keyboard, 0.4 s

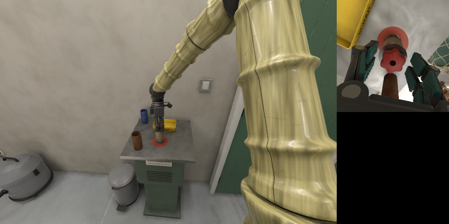R -56 444 612, 0 100 0, 16 0 -99, 64. Base. Head -26 30. Camera 1454, 0 49 87, 100 0 0

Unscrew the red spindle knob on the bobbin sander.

> a1 x40
